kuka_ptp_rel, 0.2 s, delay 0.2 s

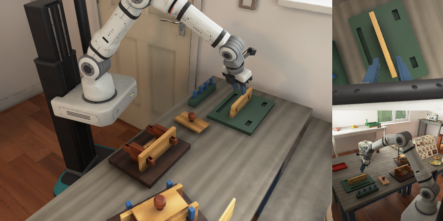R joints 0 32 89 28 49 -74, 689 78 134, 21 35 -91, 84 -54 -1, 33. Torso joints 409. Base. Camera 739 -939 723, -28 76 -58, 94 34 0

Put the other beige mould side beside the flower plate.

PTP_REL {A1 -0.13, A2 1.29, A3 -1.11, A4 -0.01, A5 1.33, A6 -2.94}
